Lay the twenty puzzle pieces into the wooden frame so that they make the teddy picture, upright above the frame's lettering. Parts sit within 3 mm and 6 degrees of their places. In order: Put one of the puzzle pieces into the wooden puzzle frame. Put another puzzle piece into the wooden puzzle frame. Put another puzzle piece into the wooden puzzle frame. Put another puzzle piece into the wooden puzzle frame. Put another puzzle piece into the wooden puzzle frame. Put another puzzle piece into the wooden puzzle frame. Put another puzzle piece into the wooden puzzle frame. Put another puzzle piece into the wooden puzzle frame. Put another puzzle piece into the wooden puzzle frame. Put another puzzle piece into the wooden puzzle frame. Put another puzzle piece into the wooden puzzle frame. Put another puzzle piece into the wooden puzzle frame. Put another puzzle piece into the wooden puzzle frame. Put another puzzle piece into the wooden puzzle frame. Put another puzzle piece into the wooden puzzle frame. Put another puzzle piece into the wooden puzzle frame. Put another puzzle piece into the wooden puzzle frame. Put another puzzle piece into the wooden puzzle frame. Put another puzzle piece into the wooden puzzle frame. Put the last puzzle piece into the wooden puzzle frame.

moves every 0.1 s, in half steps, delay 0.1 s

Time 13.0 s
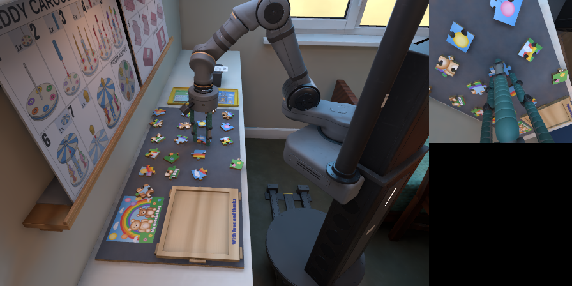C538 R490653450498600500600502503047e539544451

R500500500500500500490
R500496500
R500490500
R500486500
R500482500
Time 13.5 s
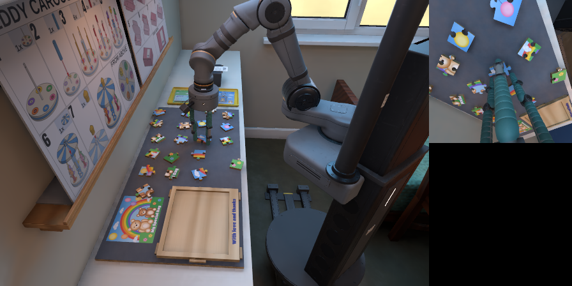C538 R490652450498600500600502503046e539543451

R500484500
hold
R500498500
hold
hold
R498496488500492500500
